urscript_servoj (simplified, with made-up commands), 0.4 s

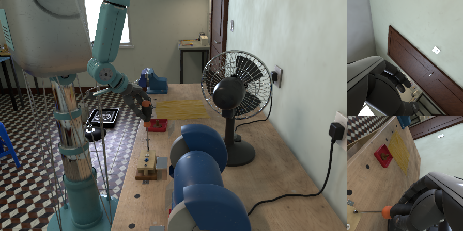R joints -40 102 -64 109 -85 -62 130, 118 -528 192, 29 -36 -89, 81 58 3, 22, tips 14 29 124, 20 64 125, 4 67 125. L joints 32 57 -98 118 -55 -94 114, 380 298 253, 71 25 -65, -64 -13 -75, 31, tips 15 -24 124, 21 -70 126, 4 -70 125. Torso joints 596. Base. Camera -322 -1303 577, 54 74 -41, 80 -59 -2
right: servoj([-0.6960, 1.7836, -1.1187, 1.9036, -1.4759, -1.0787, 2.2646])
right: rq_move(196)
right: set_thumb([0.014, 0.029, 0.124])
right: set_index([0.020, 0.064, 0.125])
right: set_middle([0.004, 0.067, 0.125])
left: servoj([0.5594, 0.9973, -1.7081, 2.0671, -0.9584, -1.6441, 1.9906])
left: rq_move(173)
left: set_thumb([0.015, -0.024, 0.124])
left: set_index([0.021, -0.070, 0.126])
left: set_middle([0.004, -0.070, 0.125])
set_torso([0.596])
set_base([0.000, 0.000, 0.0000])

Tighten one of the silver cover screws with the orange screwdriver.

right: servoj([-0.5391, 1.7109, -1.0651, 2.1840, -0.6471, -1.2127, 2.0988])
right: rq_move(235)
right: set_thumb([0.016, 0.047, 0.118])
right: set_index([0.020, 0.054, 0.122])
right: set_middle([0.004, 0.059, 0.122])
left: servoj([0.5602, 0.9964, -1.7078, 2.0681, -0.9577, -1.6446, 1.9880])
set_base([0.000, 0.000, -0.0001])
